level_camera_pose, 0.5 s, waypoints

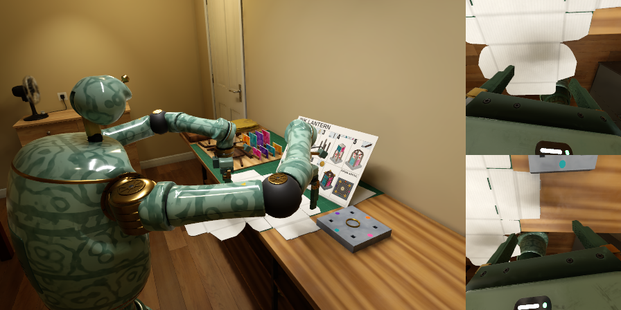R 177 491 800, -1 100 -1, 59 0 -81, 110. L -53 515 952, -1 100 0, 12 0 -99, 110. Base. Camera 660, -2 39 92, 100 6 0
R544623450499600499559500419110 L487629488499600500512500401110 B500500500

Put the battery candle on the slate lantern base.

R544623450500600499560500420110 B550569527
